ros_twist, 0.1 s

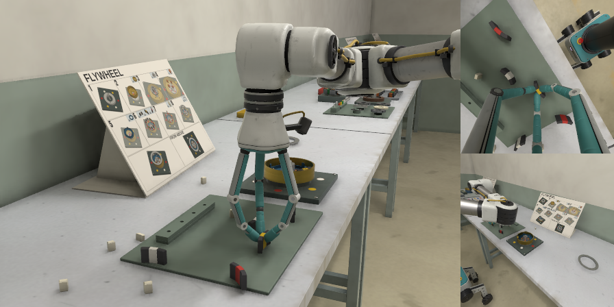R 452 -69 29, 0 0 -100, -43 90 0, 8, tips 0 -10 199, 10 6 199, -8 4 199. Base. Camera 207 598 356, 39 -88 -26, -91 -41 0

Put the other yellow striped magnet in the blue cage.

twist: {linear: {x: 0.002, y: 0.000, z: 0.041}, angular: {x: 0.00, y: 0.00, z: 0.00}}
gripper: {position: 0.000}
thumb: {thumb_x: 0.000, thumb_y: 0.000, thumb_z: 0.000}
index: {index_x: 0.000, index_y: 0.000, index_z: 0.000}
middle: {middle_x: 0.000, middle_y: 0.000, middle_z: 0.000}
cmd_vel: {linear: {x: 0.000, y: 0.000}, angular: {z: 0.00}}
